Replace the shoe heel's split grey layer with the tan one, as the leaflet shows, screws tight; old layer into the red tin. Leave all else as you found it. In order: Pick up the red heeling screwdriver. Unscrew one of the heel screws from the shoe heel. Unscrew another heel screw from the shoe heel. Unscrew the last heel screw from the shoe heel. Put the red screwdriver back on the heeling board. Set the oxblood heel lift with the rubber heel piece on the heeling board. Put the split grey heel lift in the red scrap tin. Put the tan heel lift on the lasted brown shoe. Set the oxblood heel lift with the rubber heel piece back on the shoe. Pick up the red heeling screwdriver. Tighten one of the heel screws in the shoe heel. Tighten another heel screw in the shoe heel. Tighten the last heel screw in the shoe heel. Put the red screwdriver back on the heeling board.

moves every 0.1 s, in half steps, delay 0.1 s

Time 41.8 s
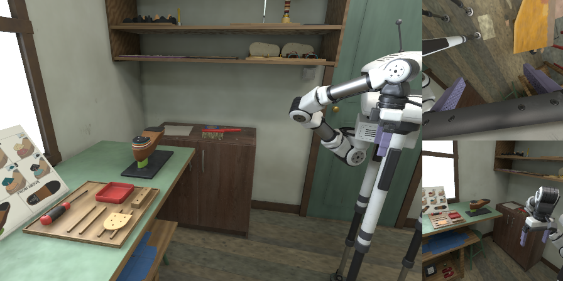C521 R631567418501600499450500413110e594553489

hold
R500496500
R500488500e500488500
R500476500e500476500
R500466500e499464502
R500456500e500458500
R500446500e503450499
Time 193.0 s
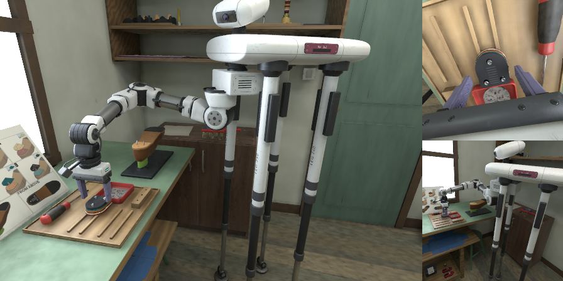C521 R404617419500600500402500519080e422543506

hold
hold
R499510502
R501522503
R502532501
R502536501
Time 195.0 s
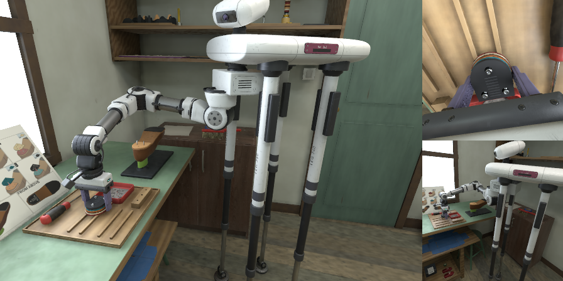C521 R404626419500600501402499519068e421547505

R500462500
R502440505
R503428517
R509430543
R517438569498500499500
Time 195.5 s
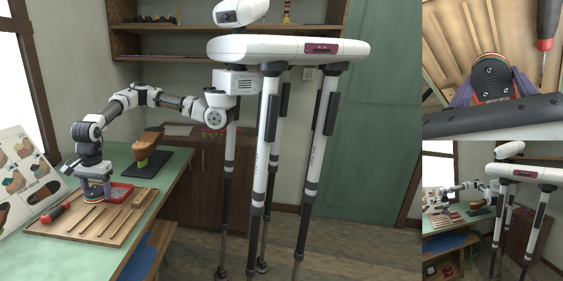C521 R404614421499600500402499519068e423542507

R524442594
R526440608498500499500
R528438613
R530438614498500499500
R529438616
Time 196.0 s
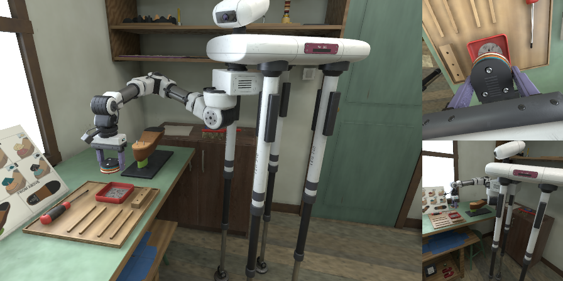C521 R410599446499600499402499519068e435534530

R528442618
R527452621500500500500e600502591
R526466623
R525480625
R524492622
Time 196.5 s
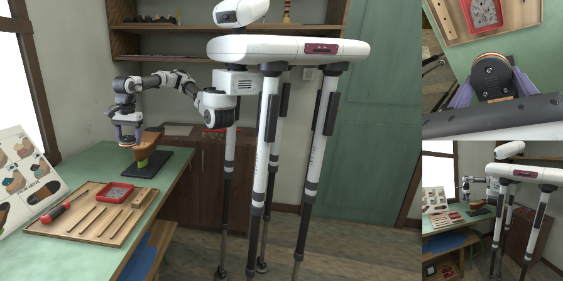C521 R417587476498600498402498518068e460532554

R520502603
R514510581
R507520549
R505526524
R501518507
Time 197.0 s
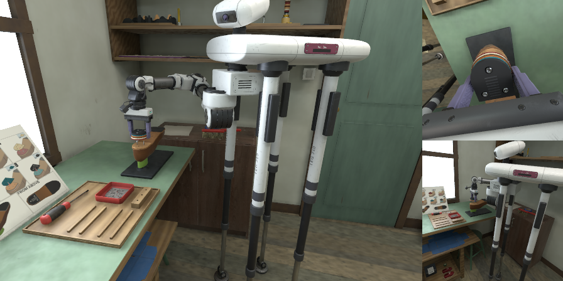C521 R421589496498600498402499519068e481537566

hold
hold
R500500500
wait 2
R500502500
R500504500
R498506499
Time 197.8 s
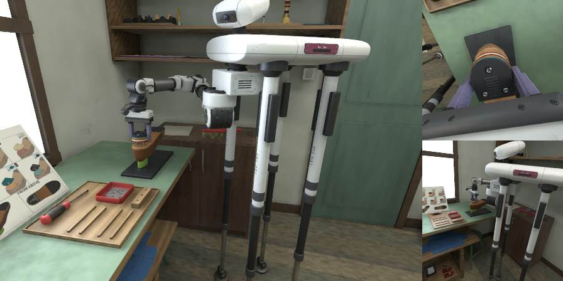C521 R422591497498600498402499519068e481539566

R498508499
R500508500
R500506500
R500506500
R500508500
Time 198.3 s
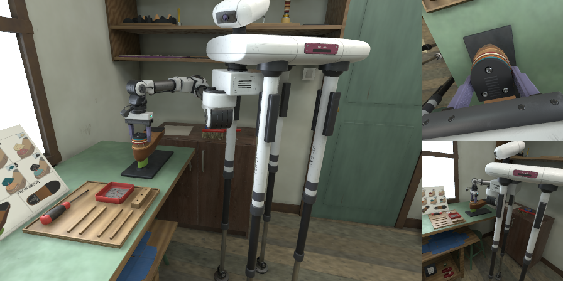C521 R421593497498600498402499519068e481539567

R500508500
R500508500
R500508500
R500508500
R500506500
